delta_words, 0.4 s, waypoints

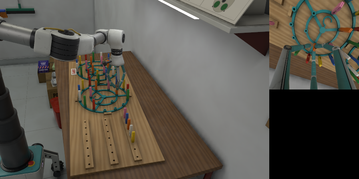R -56 685 1083, 3 100 -2, -22 2 98, 16, tips 0 -20 199, 10 4 198, -11 4 198. Base. Camera 769, 4 54 84, 100 -7 0

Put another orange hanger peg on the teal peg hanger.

R down 1 close 2t500500500i500500501m501500500 B500500500
